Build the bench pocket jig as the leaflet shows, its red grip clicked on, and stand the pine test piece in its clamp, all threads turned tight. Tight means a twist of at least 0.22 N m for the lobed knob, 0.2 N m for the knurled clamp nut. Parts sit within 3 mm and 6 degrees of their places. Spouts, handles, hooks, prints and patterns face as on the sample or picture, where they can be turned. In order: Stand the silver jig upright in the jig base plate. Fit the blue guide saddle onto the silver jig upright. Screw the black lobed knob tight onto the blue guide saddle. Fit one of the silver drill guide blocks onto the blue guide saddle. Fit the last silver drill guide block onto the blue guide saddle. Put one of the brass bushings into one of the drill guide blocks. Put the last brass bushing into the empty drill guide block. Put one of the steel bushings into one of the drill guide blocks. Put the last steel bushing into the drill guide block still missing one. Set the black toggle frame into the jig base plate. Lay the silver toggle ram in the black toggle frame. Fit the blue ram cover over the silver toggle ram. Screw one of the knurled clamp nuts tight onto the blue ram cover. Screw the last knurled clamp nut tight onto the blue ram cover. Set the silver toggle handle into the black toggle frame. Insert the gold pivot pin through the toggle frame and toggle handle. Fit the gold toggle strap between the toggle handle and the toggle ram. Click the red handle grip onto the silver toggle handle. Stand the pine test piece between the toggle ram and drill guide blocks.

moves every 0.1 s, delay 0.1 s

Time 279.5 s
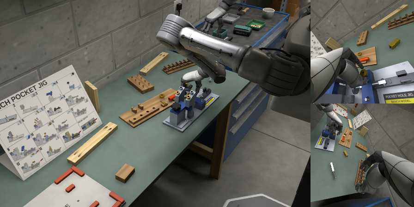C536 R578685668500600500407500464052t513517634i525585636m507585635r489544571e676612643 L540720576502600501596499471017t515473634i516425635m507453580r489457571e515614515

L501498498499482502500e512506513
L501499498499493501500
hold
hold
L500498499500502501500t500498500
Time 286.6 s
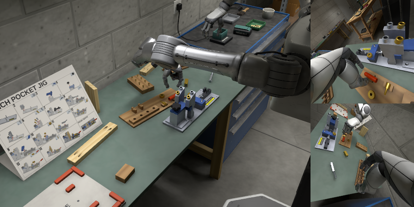C536 R578685668500600500407500464052t513517634i525585636m507585635r489544571e676613643 L518713584500600499403500477021t514475634i517424636m507453580r489457571e510629507

L481514505501467501500
L483516505501467500500
L484516504501469500500
L486514504501473501500
L490510503501480501500
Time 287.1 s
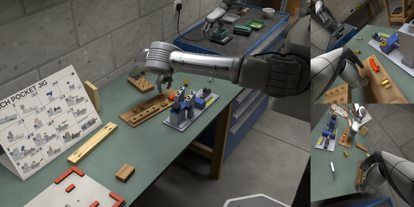C536 R578685668500600500407500464052t513517634i525585636m507585635r489544571e676613643 L508721588501600499431499427021t514475634i517424636m507453580r489457571e504631498

L495507501501487501500
L498503500501493501500
hold
hold
L500499498
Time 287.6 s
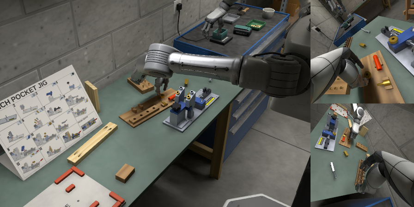C536 R578685668500600500407500464052t513517634i525585636m507585635r489544571e676613643 L506724589500600499445499417021t514475634i517424636m507453580r489457571e503631496

Re495499502 L500500498
L501505497
L501511497
L501516497
L500512499
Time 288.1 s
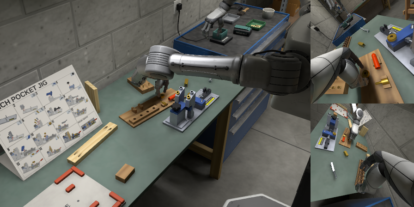C536 R578685668500600500407500464052t513517634i525585636m507585635r489544571e676612643 L506727588500600500445500417021t514475634i517424636m507453580r489457571e504633496

L501508498500500499500
L501502498
hold
hold
hold
hold
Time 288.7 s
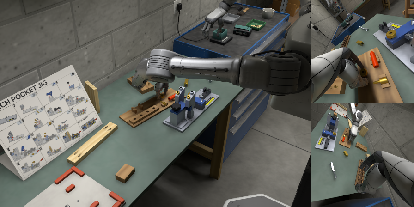C536 R578685668500600500407500464052t513517634i525585636m507585635r489544571e676612643 L506730588501600499444500417021t514475634i517424636m507453580r489457571e505637496

Lt501496500i500504500
Lt501495500i500505500
Lt501495500i500505500
Lt501496500i500505500
Lt501496500i500505500
Lt501496500i500506500
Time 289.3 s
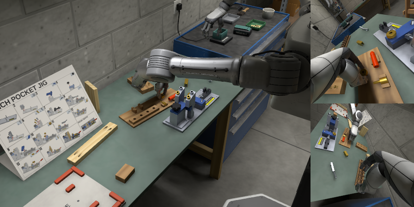C536 R578685668500600500407500464052t513517634i525585636m507585635r489544571e676612643 L506730589501600499444500417012t515469634i517430636m507453580r489457571e505637496

Lt500497499i500505499
Lt501490497i502511496m500500498r500499498
Lt502482494i503518493m500500496r500500497
Lt502480493i503518493r500500497
L501495498t502480494i503518494m500500497r500500497
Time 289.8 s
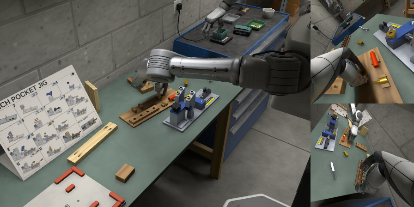C536 R578685668500600500407500464052t513517634i525585636m507585635r489544571e676612643 L506730588501600499444500417009t515468634i517433635m507453578r489456570e505637496

L501489498t502480494m500500497r500500497
L500483499t501481494m500500497r500500497
L500482499t502481494i502519493m500500497r500500497
L501486498t502481494m500500497r500499497
L500492498t502481494m500500497r500499497
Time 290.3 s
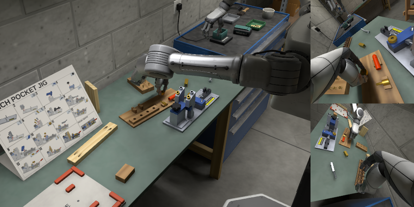C536 R578685668500600500407500464052t513517634i525585636m507585635r489544571e676612643 L506724589501600500445500417009t516467634i518432635m507453573r489456564e503632496

Lt502481494m500500497r500499497
Lt502481494m500499497r500499498
Lt502481494r500499499
L504495497500498500500t502481494m500499499r500498499
L511488494500494501500t502481494m500499499
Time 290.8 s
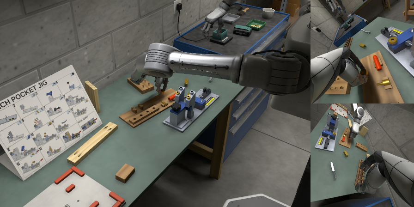C536 R578685668500600500407500464052t513517634i525585636m507585635r489544571e676612643 L506723588501600499445500417009t516467634i518432635m507452568r489454561e503631495

L521477489500486501500t502481494
L533466483500478501500t502481494
L545463478500472501500t502481494
L554468474500469501500t502481494
L560481472500468501500t502481494
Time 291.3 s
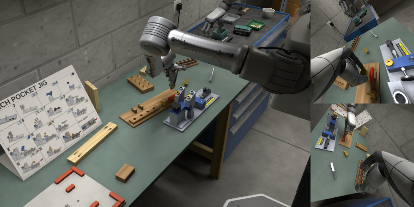C536 R578685668500600500407500464052t513517634i525585636m507585635r489544571e676612643 L522709581499600499477499403010t516467634i517432635m507451567r489453560e501607492

L561495470501467501500t502481494e535458538
L555508471500469501500t502481494e522493531
L545517473499474501500t502481494e507524523
L533520480499481501500t502481494e499540516
L522519487500488501500t502481494e494541508
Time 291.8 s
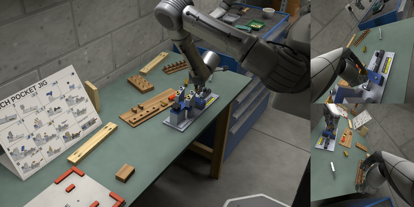C536 R578685668500600500407500464052t513517634i525585636m507585635r489544571e676612643 L549710568497600499530500405010t516467634i517432635m507451567r489453560e513591506

L513514494500494501500t502481494e495530504
L506506498t502481494
Lt502481494
Lt502481494
Lt502481494
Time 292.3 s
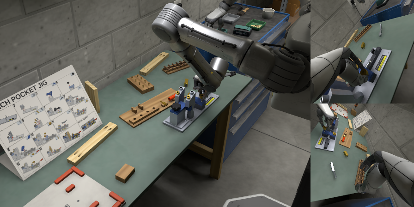C536 R578685668500600500407500464052t513517634i525585636m507585635r489544571e676612643 L553715566496600499538500407010t516467634i517432635m507451567r489453560e511603508

L500500499501500499500t502481494
L500501499502499498500t502481494
L500502499
L500503499
L501504499
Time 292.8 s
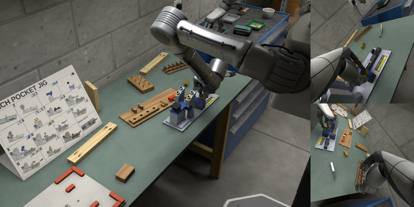C536 R578685668500600500407500464052t513517634i525585636m507585635r489544571e676612643 L553716566498600500539501408010t516467634i517432635m507451567r489453560e510605507

L501504499
L500504499
L500505499
L501504498
hold
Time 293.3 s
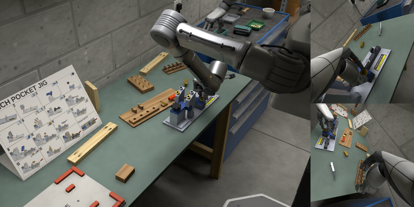C536 R578685668500600500407500464052t513517634i525585636m507585635r489544571e676612643 L553719566498600500539501408010t516468634i518433635m507451567r489453560e510608507

hold
L501500499500508499500
L501500499500518499500e490505484
L500501499500534500500
L501500500500548500500
